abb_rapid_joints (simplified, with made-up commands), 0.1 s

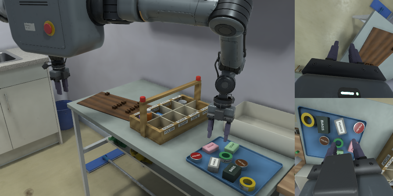R joints 83 93 -124 104 -59 -7 -84, 206 -546 120, -18 1 -98, -5 100 2, 51. L joints 78 72 -121 134 -59 -31 54, 234 310 147, -1 0 -100, 100 -2 -1, 34. Torso joints 564. Base. Camera -674 -751 666, 79 46 -40, 49 -87 -3
T_ROB_R: MoveAbsJ [82.6,93.1,-124.2,104.4,-59.5,-7.0,-83.6], v10, fine, tool0;
T_ROB_R: g_MoveTo 50.9;
T_ROB_L: MoveAbsJ [77.7,71.7,-120.7,133.9,-59.4,-30.7,53.7], v10, fine, tool0;
T_ROB_L: g_MoveTo 34.3;
Set_torso [563.8];
Set_base [0.0,0.0,0.0];

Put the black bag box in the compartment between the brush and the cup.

T_ROB_R: MoveAbsJ [79.4,93.7,-125.5,95.5,-55.0,-1.5,-83.2], v400, fine, tool0;
T_ROB_L: MoveAbsJ [77.7,71.7,-120.7,133.8,-59.4,-30.7,53.7], v10, fine, tool0;
Set_base [-0.1,0.1,0.0];
